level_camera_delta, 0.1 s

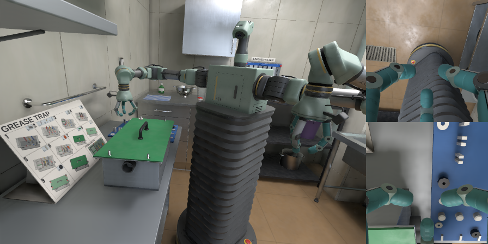R -321 333 1050, 2 100 0, 56 -1 83, 38, tips 0 -27 133, 23 14 133, -23 14 132. L 361 217 487, 0 100 0, -85 0 -53, 34, tips 0 25 147, 21 -13 146, -22 -13 147. Base. Camera 492, 2 32 95, 100 -7 0

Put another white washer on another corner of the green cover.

R447545521500479502499t500500499i500500500m500500500 L500500500500500500501t500501500i500500500m499500500 B500500500
